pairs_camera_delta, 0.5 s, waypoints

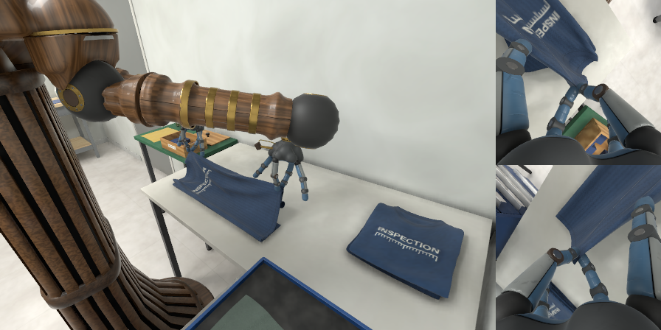R 123 82 952, -15 96 24, 69 -7 72, 0, tips 0 -9 180, 128 0 171, 1 10 180, -116 0 177. L -319 -90 1359, -15 96 24, -69 7 -72, 0, tips 0 8 180, 115 0 177, 7 -6 177, -115 0 177. Base. Camera 694, -8 -88 -47

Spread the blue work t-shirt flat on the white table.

R: position x=+18 y=+14 z=+26 rotation rx=+0.3 ry=+0.2 rz=-0.4 grip=+1 thumb thumb_x=+0 thumb_y=+27 thumb_z=-18 index index_x=+1 index_y=+0 index_z=-1 middle middle_x=+0 middle_y=-37 middle_z=-27 ring ring_x=+0 ring_y=+0 ring_z=+0 | L: position x=+21 y=+12 z=+28 thumb thumb_x=+0 thumb_y=-26 thumb_z=-17 index index_x=+0 index_y=+0 index_z=+0 middle middle_x=-7 middle_y=+30 middle_z=-23 ring ring_x=+0 ring_y=+0 ring_z=+0
